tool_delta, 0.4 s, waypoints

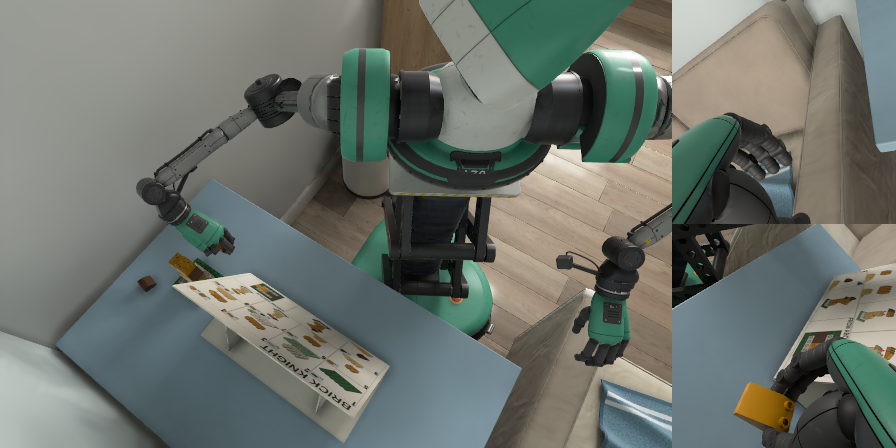R -328 975 456, -2 100 -1, 89 1 -45, 26, tips 14 25 124, 24 66 125, 7 66 125, -10 43 56, -22 41 51. L 481 968 206, -4 99 -16, 14 17 98, 46, tips 15 -17 124, 21 -77 125, 4 -78 125, -12 -78 122, -27 -80 109. Base. Camera 1782, -4 89 46, 100 4 0

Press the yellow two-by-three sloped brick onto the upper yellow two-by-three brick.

R540503554501499501486t504529490i498485495m499485493r500499500l500500500 L500500500500500500501t500500500i500500500m500499500r500500500l500500500 B500500500
